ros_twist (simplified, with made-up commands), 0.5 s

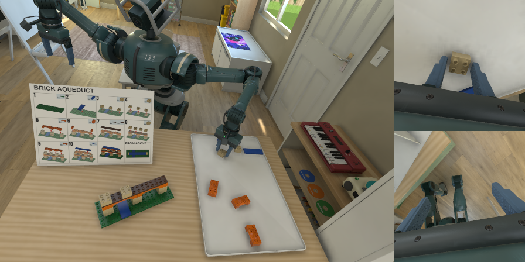R 359 -211 1074, 0 0 -100, 0 -100 0, 110. L 213 529 827, 0 0 -100, -20 -98 0, 42. Base. Camera 923 599 1526, -72 -22 -66, -42 89 17

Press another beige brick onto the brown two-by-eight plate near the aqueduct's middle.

right_twist: {linear: {x: 0.000, y: 0.000, z: 0.000}, angular: {x: 0.00, y: 0.00, z: 0.00}}
right_gripper: {position: 0.110}
left_twist: {linear: {x: 0.001, y: 0.001, z: -0.009}, angular: {x: 0.00, y: 0.00, z: 0.00}}
left_gripper: {position: 0.000}
cmd_vel: {linear: {x: 0.000, y: 0.000}, angular: {z: 0.000}}
